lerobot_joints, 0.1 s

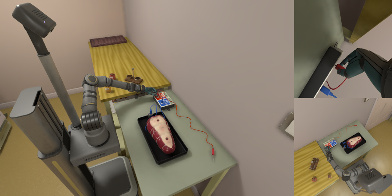R joints -88 63 -63 100 -61 20 54, 562 198 55, 55 -77 -34, 81 58 -1, 2, tips 9 28 104, 13 48 105, 5 38 53. Torso joints 461. Base. Camera 155 -644 772, 28 73 -63, 93 -37 -2
{"j1.pos": -88.4, "j2.pos": 63.1, "j3.pos": -63.0, "j4.pos": 100.2, "j5.pos": -60.9, "j6.pos": 20.2, "j7.pos": 54.1, "grip.pos": 3, "thumb_x.pos": 8.9, "thumb_y.pos": 28.2, "thumb_z.pos": 103.9, "index_x.pos": 13.3, "index_y.pos": 48.3, "index_z.pos": 105.4, "middle_x.pos": 5.5, "middle_y.pos": 37.9, "middle_z.pos": 53.1, "t1.pos": 460.7, "forward.pos": 0.0, "left.pos": 0.0, "turn_left.pos": 0.0}

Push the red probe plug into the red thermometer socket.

{"j1.pos": -88.1, "j2.pos": 65.0, "j3.pos": -62.7, "j4.pos": 99.8, "j5.pos": -60.8, "j6.pos": 19.6, "j7.pos": 55.6, "grip.pos": 0, "thumb_x.pos": 12.5, "thumb_y.pos": 48.2, "thumb_z.pos": 96.1, "index_x.pos": 17.6, "index_y.pos": 27.3, "index_z.pos": 95.4, "middle_x.pos": 5.4, "middle_y.pos": 37.9, "middle_z.pos": 53.1, "t1.pos": 460.6, "forward.pos": 0.0, "left.pos": 0.1, "turn_left.pos": 0.0}
